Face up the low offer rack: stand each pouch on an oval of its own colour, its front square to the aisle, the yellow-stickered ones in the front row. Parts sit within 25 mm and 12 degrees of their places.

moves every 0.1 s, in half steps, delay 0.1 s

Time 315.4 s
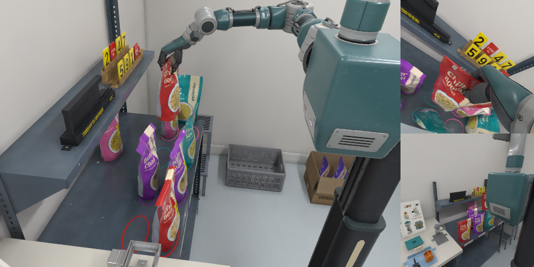C534 R482610516495600501401495512003t518546622i522563628m504564627r488566622l472583610e591561527

R556440401500496500500e524514496
R545462380500496500500e504504498
R524478362499496497500e468486502
R504488352499496497500e433472506
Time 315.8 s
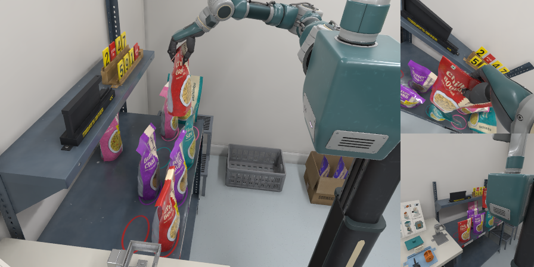C534 R492597499494600501401494509003t518546622i522563628m504564627r488566622l472583610e596563527

R491496347498496499500e405462503
R486498346498496499500e385454495
R485498345498496499500e364444480
R485496345500496500500
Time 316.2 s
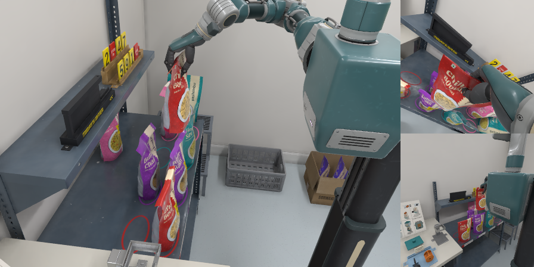C534 R492596470495600500400495507003t518546622i522563628m504564627r488566622l472583610e578555527

R484496347500496500500
R478496353
R459496367498498499500e362460415
R437496384e382470413
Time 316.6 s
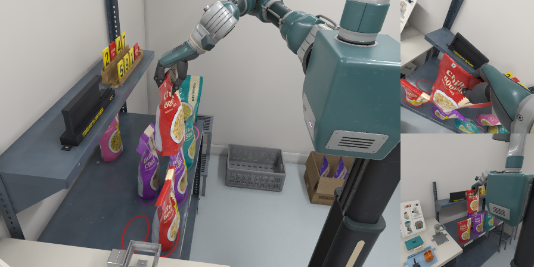C534 R488596440495600501400495505002t518546621i522563628m504564627r488566622l472583610e546544516

R415496406e405482418
R403498424e422496424
R411496446499498502500e446502443
R433496464e466500460
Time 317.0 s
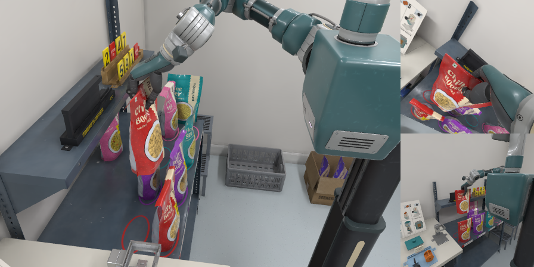C534 R472596420496600501400496504002t518546621i522563628m504564627r488566622l472583610e524540499

R465496481e484502481
hold
hold
hold
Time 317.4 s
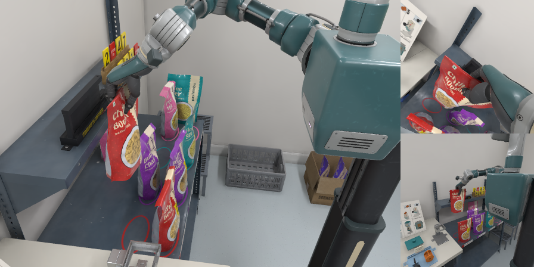C534 R462596415496600501400496503002t518546621i522563628m504564627r488566622l472583610e519540493

R501496498
hold
hold
hold
